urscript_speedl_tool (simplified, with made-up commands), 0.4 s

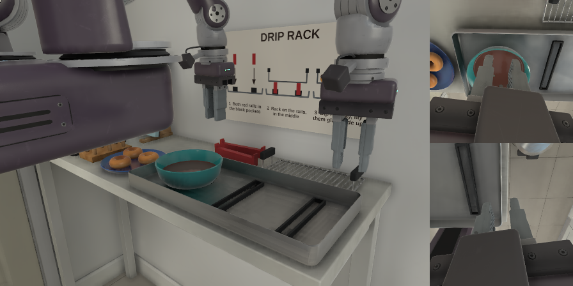R 203 168 436, 0 100 -1, 85 0 -52, 26. L -4 147 723, 0 100 3, 62 3 -78, 25. Base. Camera 298, -1 29 96, 100 4 0

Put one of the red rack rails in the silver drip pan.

right: speedl(in_tool([0.122, -0.147, 0.030, 0.00, 0.00, -0.67]), a=5)
right: rq_move(186)
left: speedl(in_tool([0.046, -0.082, 0.037, 0.09, 0.09, 0.70]), a=5)
left: rq_move(188)
set_base([0.000, 0.000, 0.000])
